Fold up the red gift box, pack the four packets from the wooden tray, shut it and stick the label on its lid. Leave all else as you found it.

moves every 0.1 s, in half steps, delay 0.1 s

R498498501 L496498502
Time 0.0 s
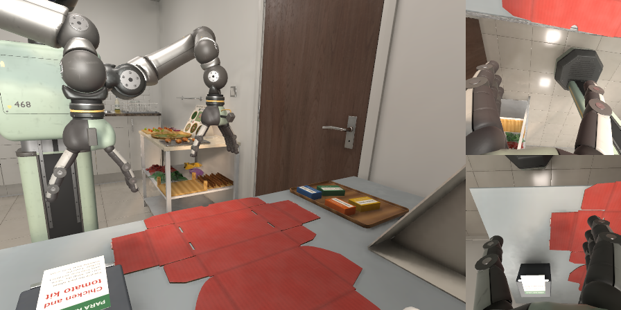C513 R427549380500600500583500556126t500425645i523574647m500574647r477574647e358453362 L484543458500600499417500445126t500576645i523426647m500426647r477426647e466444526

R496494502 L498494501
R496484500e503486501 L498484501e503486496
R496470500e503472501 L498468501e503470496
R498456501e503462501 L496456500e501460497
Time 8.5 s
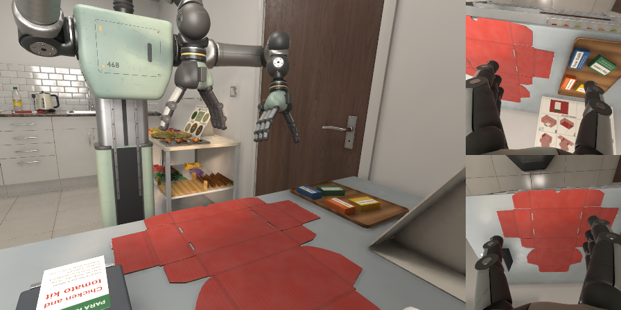C513 R479517416499600500585500553126t500425645i523574647m500574647r477574647e411422402 L542530456504596472586510549126t500576645i523426647m500426647r477426647e544455550

B497548496
B498543497
B498537498
B499529498
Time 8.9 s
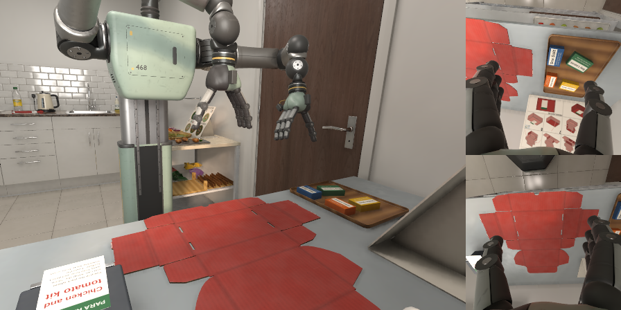C513 R493517426499600500586500552126t500425645i523574647m500574647r477574647e423422410 L557530466504596472587510549126t500576645i523426647m500426647r477426647e558455557

B499522498
B499514499
B500506500
hold
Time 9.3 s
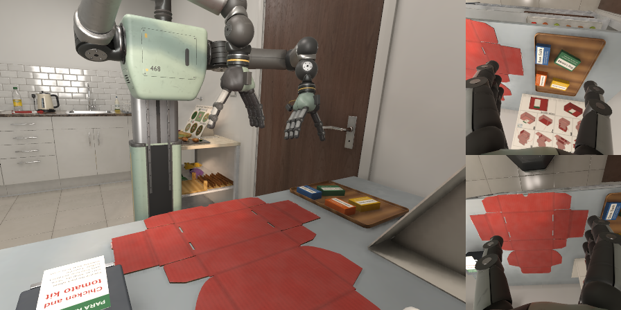C513 R501517431499600500586500551126t500425645i523574647m500574647r477574647e431422416 L565530471504596472587510548126t500576645i523426647m500426647r477426647e567455562

hold
hold
hold
hold
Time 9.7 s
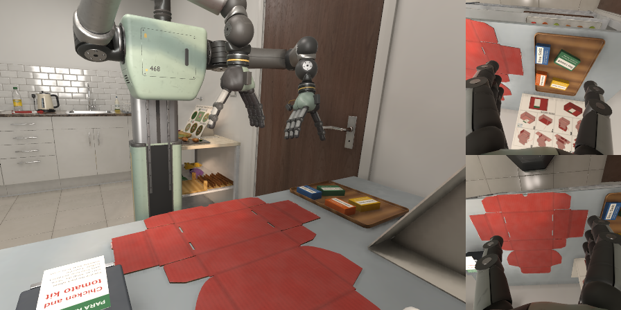C513 R501517430500600501586500551126t500425645i523574647m500574647r477574647e431422416 L565530470504596473587510548126t500576645i523426647m500426647r477426647e566455562

hold
hold
hold
hold
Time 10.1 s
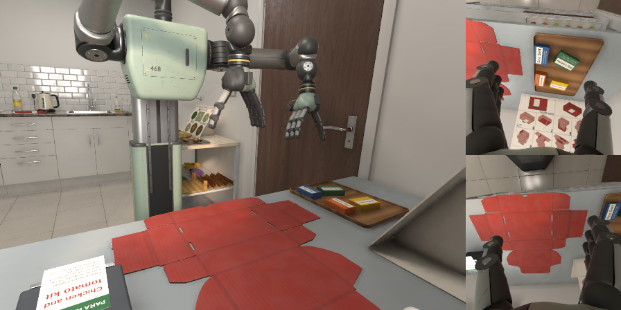C513 R501517431499600500586500551126t500425645i523574647m500574647r477574647e431422416 L565530471504596472587510548126t500576645i523426647m500426647r477426647e566455563

E499500
E483502
E455506
E423510
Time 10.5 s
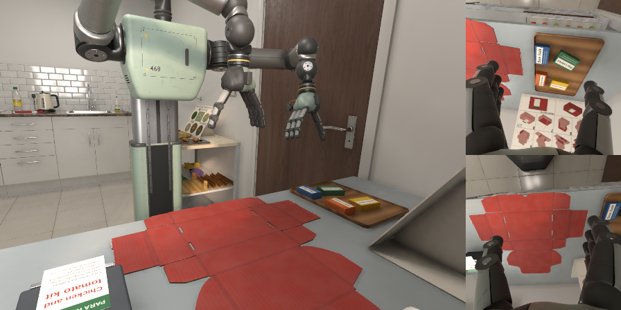C513 R501517431499600500586500551126t500425645i523574647m500574647r477574647e431422416 L565530470504596472587510548126t500576645i523426647m500426647r477426647e566455563

E402513
E400513
E420511
hold
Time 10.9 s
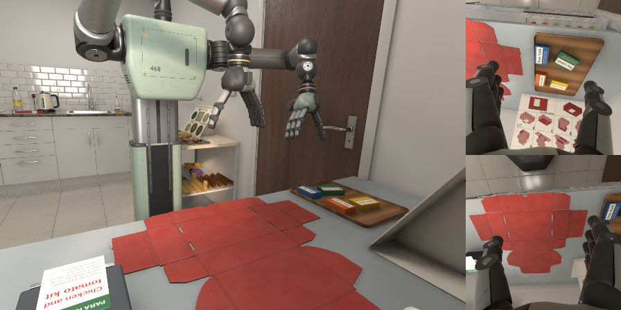C513 R501517431499600500586500551126t500425645i523574647m500574647r477574647e431422416 L565530470504596472587510548126t500576645i523426647m500426647r477426647e566455563

hold
hold
hold
hold
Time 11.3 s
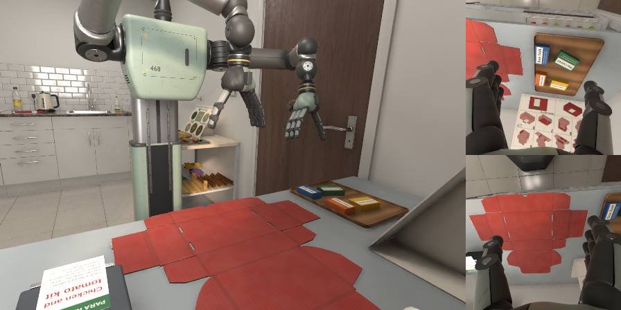C513 R501517431499600500586500551126t500425645i523574647m500574647r477574647e431422416 L565530470504596472587510548126t500576645i523426647m500426647r477426647e566455563

hold
hold
R476520470495500497500 L478514466505500499500
R456542437491502495500 L459530431511500497500
R447552417491502495500 L448538411514500497500
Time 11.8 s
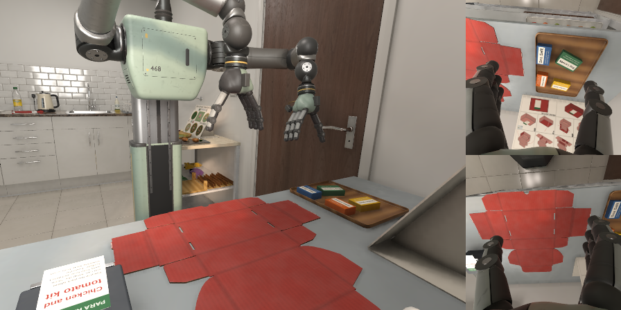C513 R497522425501600497586501551126t500425645i523574647m500574647r477574647e427424412 L561533464504597476587508548126t500576645i523426647m500426647r477426647e569454551

R447552417491500492500 L450536412514500497500
R448548423488500493500e453518465 L451534417513502498500e494488366
R451546426490502494500e457518470 L454532421511502497500e482480370
R454544426491502492500 L458528419504500498500e479490387
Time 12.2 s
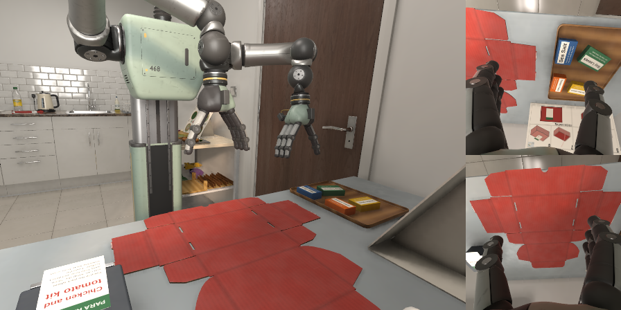C513 R488532408505599491586500551126t500425645i523574647m500574647r477574647e419427405 L552541446506599485588502548126t500576645i523426647m500426647r477426647e569453529

R455544420492500490500 L460526415496500500500
R457544416494500490500 L463524410490502501500
R458542414496500488500 L464522408487502502500
R458542414496500488500 L464520408487502502500
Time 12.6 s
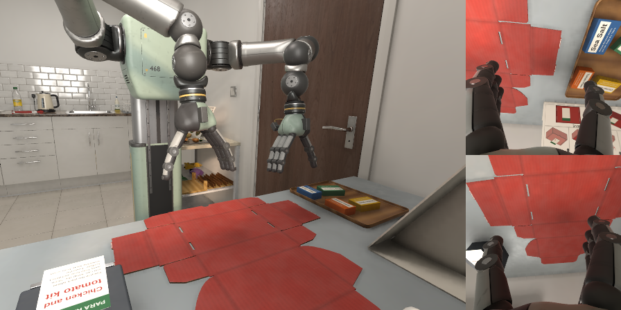C513 R478543388513598486586496550126t500425645i523574647m500574647r477574647e404434397 L543548425505598481588505548126t500576645i523426647m500426647r477426647e563454505

R460544415496500488500 L466522412487502502500
R469546423496500488500e454554480 L473528424487502502500
R479550434496498491500e462568482 L482536436490500501500
R490558450e484572488 L496548449493500500500
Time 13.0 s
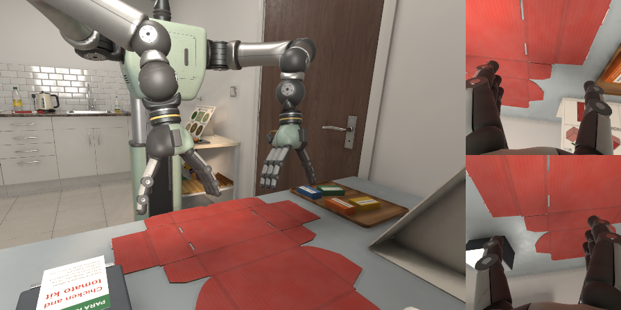C513 R472553371521596483586490551126t500425645i523574647m500574647r477574647e393445392 L537554407504596474588509546126t500576645i523426647m500426647r477426647e557460493

R500564461e512562496 L503558460
R510566468498502499500e530548501 L510564471
R513562478 L512560479
R509538489498500499500 L508538491
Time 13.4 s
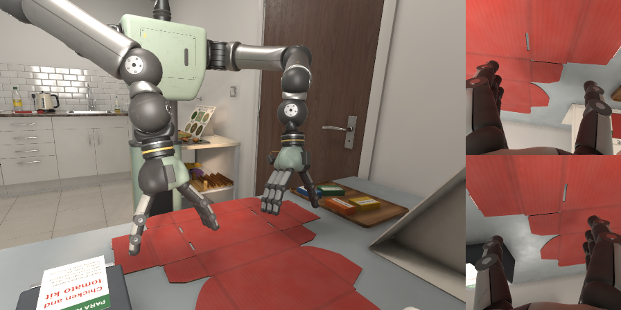C513 R474568363522596483586490550126t500425645i523574647m500574647r477574647e397457392 L539568400503596473588510546126t500576645i523426647m500426647r477426647e552468486

L502508497
hold
L498496503
hold
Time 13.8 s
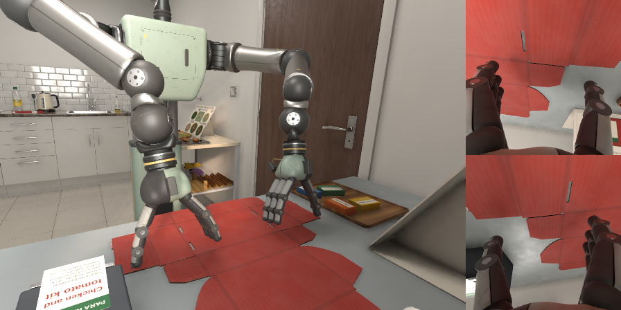C513 R474569363522596482586490551126t500425645i523574647m500574647r477574647e397458392 L539569399503596472588510546126t500576645i523426647m500426647r477426647e552469486

hold
L502500501
hold
L501498503
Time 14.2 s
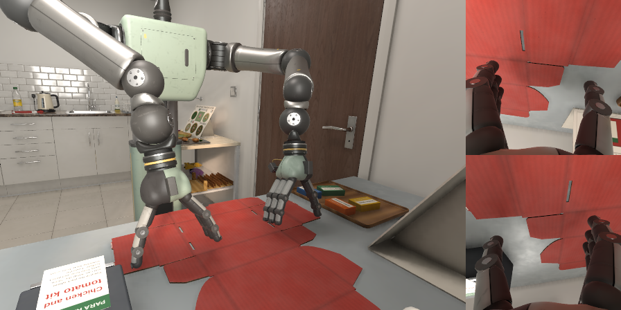C513 R474569363522596483586490551126t500425645i523574647m500574647r477574647e397458392 L540570399503596472588510546126t500576645i523426647m500426647r477426647e552469486

hold
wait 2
R499506502 L499506502
R499518502 L499518502
R498522503 L498522503
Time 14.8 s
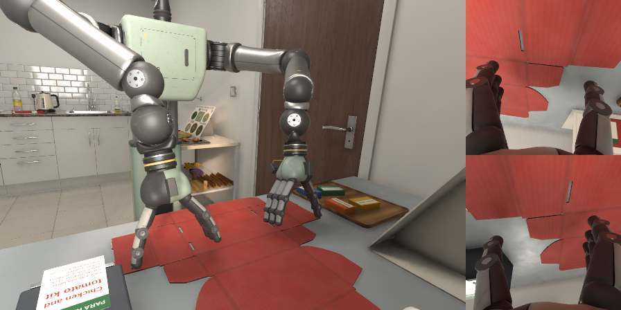C513 R474571363522596483586490551126t500425645i523574647m500574647r477574647e398459392 L540571399503596472588510546126t500576645i523426647m500426647r477426647e551470485

R498512503 L499514502
R499504502 L499506502
R499502502 L498502503
L498502503
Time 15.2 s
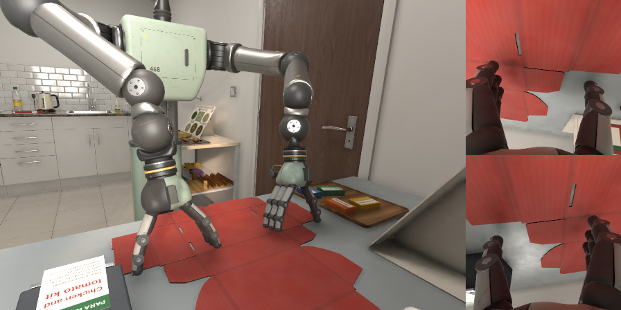C513 R474574363522596483586490551126t500425645i523574647m500574647r477574647e398461392 L540574399503596472588510546126t500576645i523426647m500426647r477426647e551472485

R499502502 L499502502
R499502502 L499502502
R499504502 L499502502
L499502502
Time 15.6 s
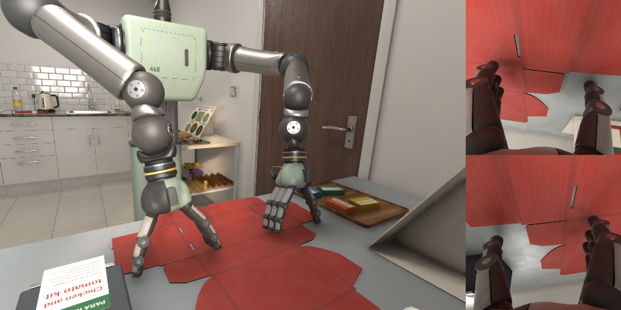C513 R474574363522596482586490551126t500425645i523574647m500574647r477574647e398461392 L540575399503596472588510546126t500576645i523426647m500426647r477426647e551472485

hold
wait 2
L498500503
R499502502
L499502502
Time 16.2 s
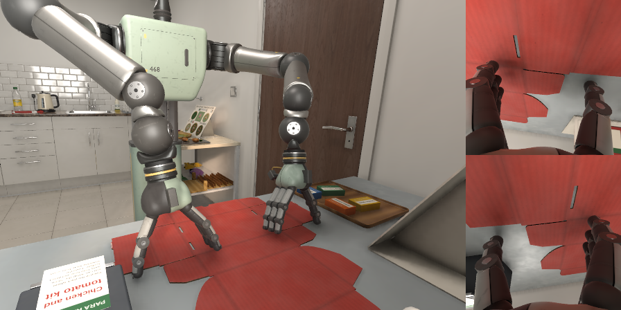C513 R474575363522596482586490551126t500425645i523574647m500574647r477574647e398462393 L540575399503596472588510546126t500576645i523426647m500426647r477426647e550473485

R498504503 L499504502
L499504502
R499504502
hold
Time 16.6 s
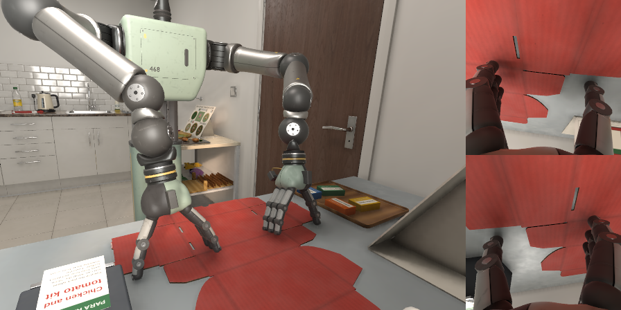C513 R474576363522596482586490551126t500425645i523574647m500574647r477574647e399462393 L540576399504596472588510546126t500576645i523426647m500426647r477426647e550473485

R499504502
hold
hold
R492502514 L492504516t500499501
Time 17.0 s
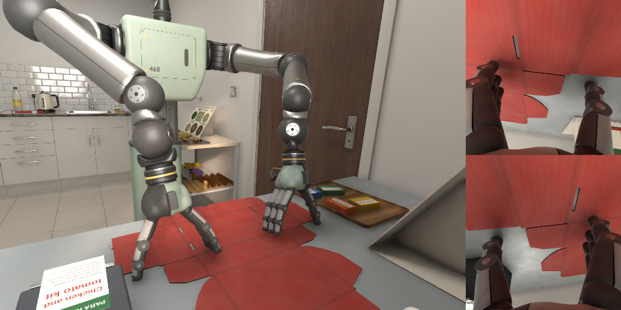C513 R474576363522596482586490551126t500424645i523574647m500574647r477574647e399463393 L540576399504596473588509546126t500576645i523426647m500426647r477426647e550473484

R484502527 L486504531
R477502542 L477504547t500498501
R471502553503498499500 L471504557t500497501
R468502562e461508495 L463504566500498504500
